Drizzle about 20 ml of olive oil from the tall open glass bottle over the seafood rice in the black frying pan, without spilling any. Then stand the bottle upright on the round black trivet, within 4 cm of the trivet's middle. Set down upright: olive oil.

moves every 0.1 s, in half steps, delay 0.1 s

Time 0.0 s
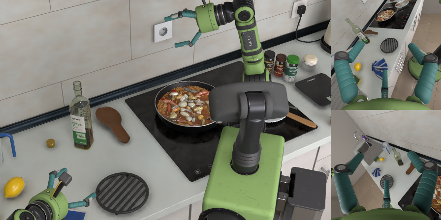C539 R505713606405532504502494600102e577763603 L444763483539539583592487463102e468766391

hold
R498506500
R494514499502500500500
R485534499506500499500
R477556499510498500500
R465582499516498499500
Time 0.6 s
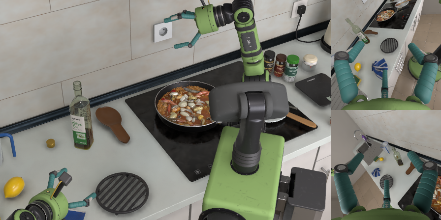C539 R504715606405532505502493600102e577764603 L444763483539539583592487463102e468766391

R457604499520498498500
R449618500524498497500
R447626499524498499500
R445628499526496499500
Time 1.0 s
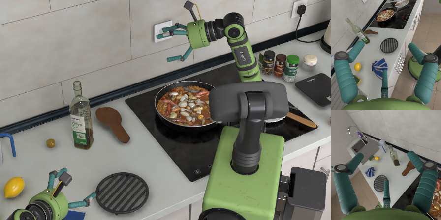C539 R498730606406532507501483598102e578776599 L444763483539539583592487463102e468766391

R445626499528496498500e518584447
R443626500528496496500
R441626500530496496500
R439626500530496498500
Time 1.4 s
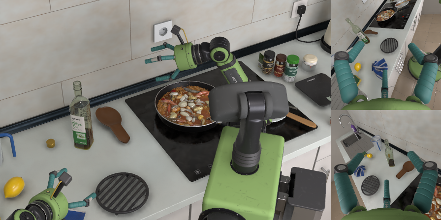C539 R489750606406532510499468595102e580790591 L444763483539539583592487463102e468766391

R437624503532496497500
R435624503534496497500
R432622506536498497500
R428620507540496496500
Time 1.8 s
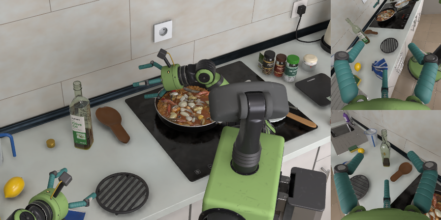C539 R477772606406531514496450586102e581801582 L444763483539539583592487463102e468766391

R424618510542496497500
R422610510544496497500
R421604512546496496500
R427588513544496495500
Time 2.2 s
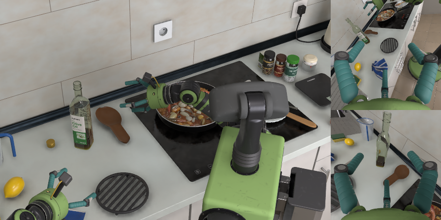C539 R465791607406529519493431573102e578806578 L444763483539539583592487463102e468766391

R435570513540496496500
R450550513530496498500
R462532512520498498500
R475518509
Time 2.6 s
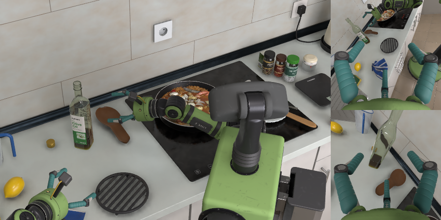C539 R456801609406527522490419558102e573808577 L444763483539539583592487463102e468766391

hold
hold
hold
R498500500
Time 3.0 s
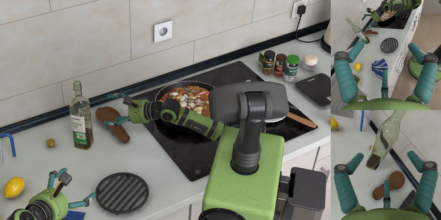C539 R453803610406526523490416554102e571808578 L444763483539539583592487463102e468766391

R490502502
R478506504
R457512507500502500500
R433516510500504500500
R409522515
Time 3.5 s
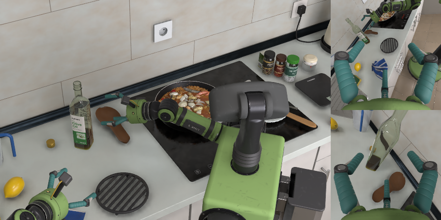C539 R449804610406526523490416554102e565809578 L444763483539539583592487463102e468766391

R396526522
R397528526
R407526525
R428520519
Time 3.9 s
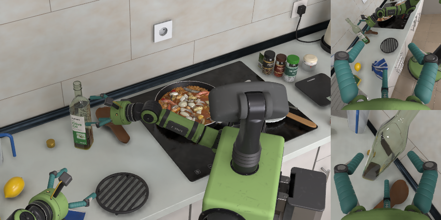C539 R435808613407526524491417554102e553809578 L444763483539539583592487463102e468766391

R451514512
R473508508
R488502502
hold
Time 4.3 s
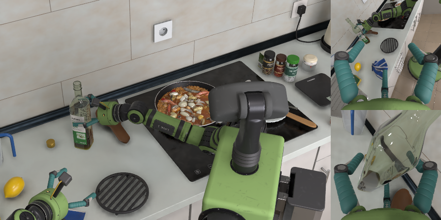C539 R425811616407526524491416554102e543807578 L444763483539539583592487463102e468766391

hold
hold
R500500500500500500460
R500500500500500500460
R500502500500500500460
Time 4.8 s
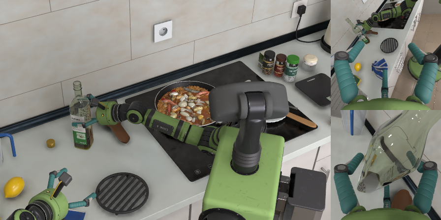C539 R424811616407526524491416554102e543807578 L444763483539539583592487463102e468766391

R500502502500500500460
R500502502500500500490
R500502502500500500490
R500502502500500500490
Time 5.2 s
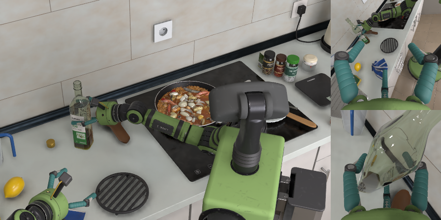C539 R425811616406526524491416554086e543807578 L444763483539539583592487463102e468766391

hold
R500496502
R502486502
R509470502500504500500
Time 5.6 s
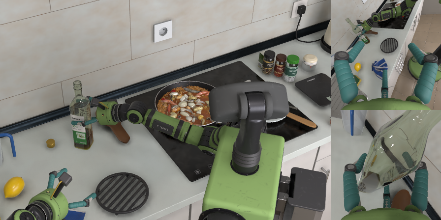C539 R425811616406526524491416554086e543807578 L444763483539539583592487463102e468766391

R521448504498512500500
R538432504491518504500
R554434503479524508500
R567444507468526513500
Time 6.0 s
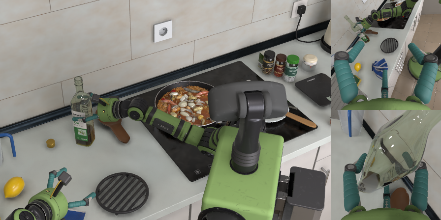C539 R427805616408527528493417556086e543808577 L444763484539539583592486463102e468766391

R577456508462528512500
R586466511459528511500
R592472509459528511500
R598478508457526509500
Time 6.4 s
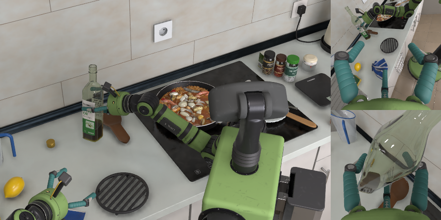C539 R438798618411528536506429570086e547813571 L444763483539539583592486463102e468766391

R604484507457526509500
R608490508456526505500
R610496510456526505500e533516473
R610502510456524503500e532514475
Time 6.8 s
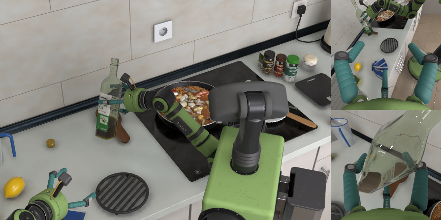C539 R457796619416535542521450584086e554817566 L444763483539539583592486463102e468766391

R610508508453522502500
R608512506453522500500
R607516504453520500500
R603520505453520498500
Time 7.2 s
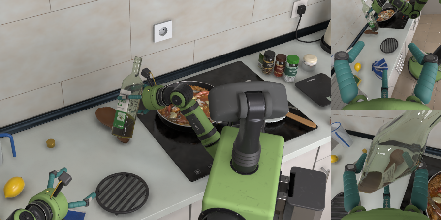C539 R472797621420544542531470590086e558818564 L444763483539539583592486463102e468766391

R601524504453518498500
R595528503452518496500
R588530502452516496500
R582534499452516494500e513496505
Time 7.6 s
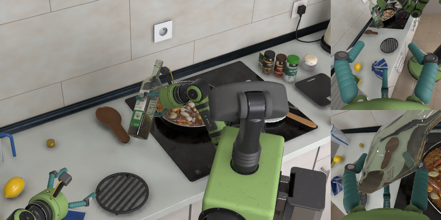C539 R488801622425555537540493591086e564818563 L444763483539539583592486463102e468766391

R573536499451514492500e519494510
R565536499453512491500e530488516
R553532497458508492500e544482524
R540526498464506495500e548480523
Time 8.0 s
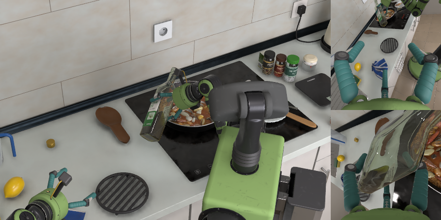C539 R500807622431567527547514587086e567817564 L444763483539539583592486463102e468766391

R528518498475504497500e541482520
R516510499483504497500e530488514
hold
hold
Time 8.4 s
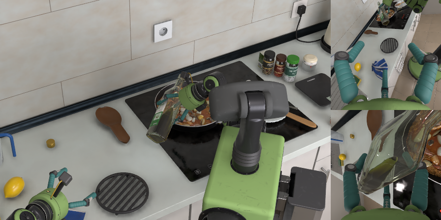C539 R506811622433572518550527582086e574815567 L444763483539539583592487463102e468766391

hold
hold
R502498498496498503500
R502498498491498504500
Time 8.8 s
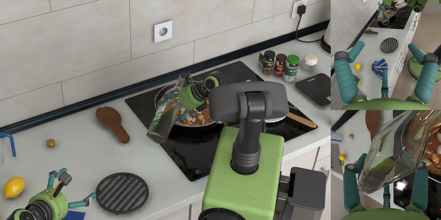C539 R506811622434573517551528581086e575814568 L444763483539539583592486463102e468766391

R499498496485500507500
R499496496477500509500e504492509
R499496494475500509500e513488514
R499496494471500510500
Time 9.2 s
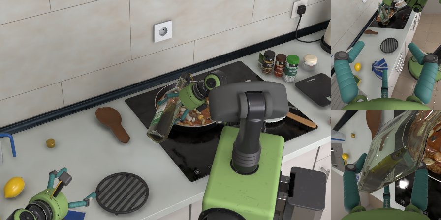C539 R506811622432572512550534580086e574814568 L444763483539539583592487463102e468766391

R501496494473500510500e513490514
R503496493476500511500e512492510
R505496493479500508500e518490507
R509496494483500508500
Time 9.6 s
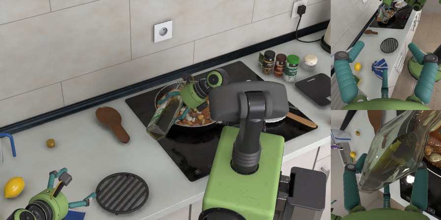C539 R506811621428569501548548574086e576812571 L444763483539539583592486463102e468766391

R511496494487500505500e516494501
R515496493491500504500
R516498490
R518496490496500501500
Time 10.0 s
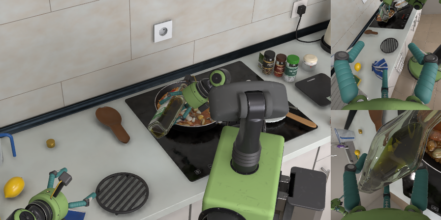C539 R507811620426567495546556569086e579811571 L444763483539539583592486463102e468766391

R520498490496500501500
R523496491e525496493
R525498491e533494491
R525496491498500502500e537492492
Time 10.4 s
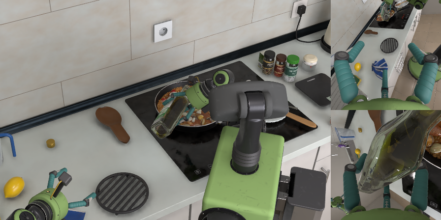C539 R510811618425566494546557568086e582811569 L444763483539539583592486463102e468766391

R527496490
R526496488
R526498488498500500500
R524498489
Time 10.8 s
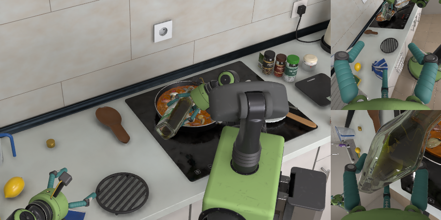C539 R514811617425566494545558568086e586810568 L444763483539539583592487463102e468766391

R525498491
R525498491498500500500
R525498491
R522498489e524494489
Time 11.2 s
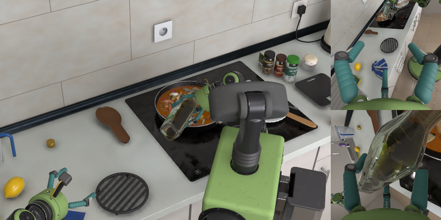C539 R518811616425566494545558567086e588810566 L444763483539539583592486463102e468766391

R519496492504500499500e531488490
R517494494510500498500e537484490
R516492499523500493500
R515490501532500489500
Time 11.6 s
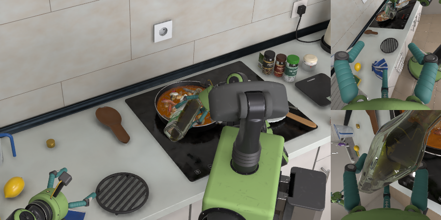C539 R521811614425566494546557568086e592809564 L444763483539539583592486463102e468766391

R513488501540500486500
R509486502540500486500
R507488503534500487500
R505490503525500491500
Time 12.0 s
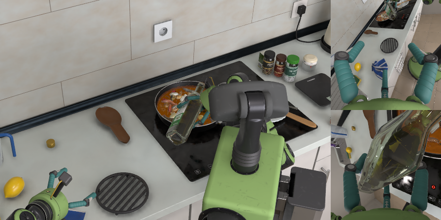C539 R523810615430571508549539578086e596808562 L444763483539539583592486463102e468766391

hold
R502496500506498499500
hold
hold
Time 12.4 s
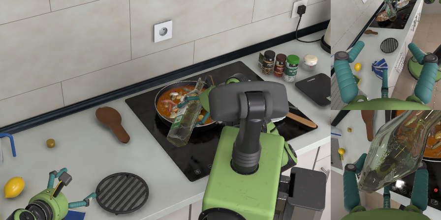C539 R524809615433573516551528581086e597808561 L444763483539539583592486463102e468766391

hold
hold
hold
hold
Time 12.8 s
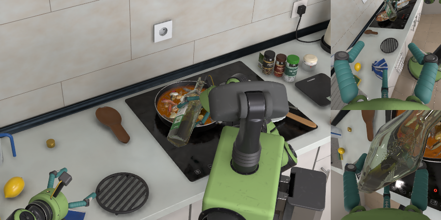C539 R524809615433573516550528582086e597808561 L444763483539539583592487463102e468766391

hold
hold
hold
hold
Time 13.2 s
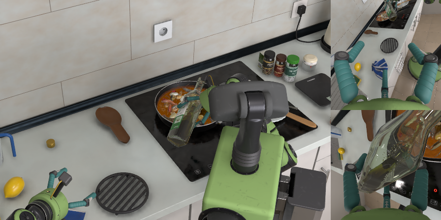C539 R524809615433573516550528582086e597808561 L444763483539539583592486463102e468766391

hold
hold
hold
hold
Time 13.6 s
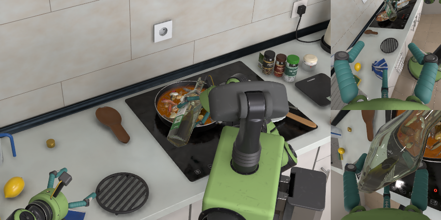C539 R524809615433573516550528582086e597808561 L444763483539539583592487463102e468766391

hold
hold
hold
hold
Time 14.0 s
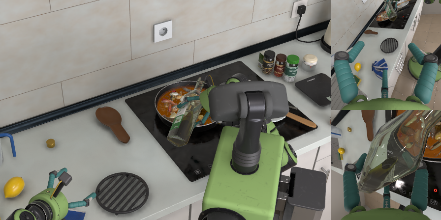C539 R524809615433573516550528582086e597808561 L444763483539539583592487463102e468766391

hold
hold
hold
hold
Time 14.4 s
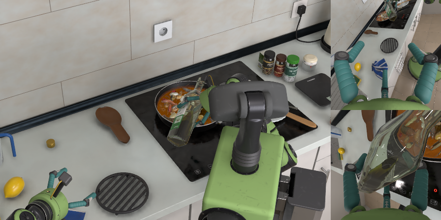C539 R524809615433573516550528582086e597808561 L444763483539539583592486463102e468766391

hold
hold
hold
hold
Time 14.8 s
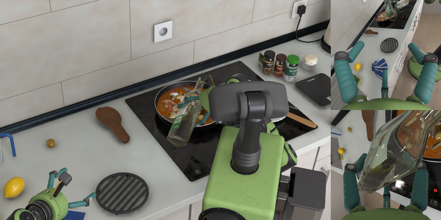C539 R524809615433573516550528582086e597808561 L444763483539539583592486463102e468766391

hold
hold
hold
hold
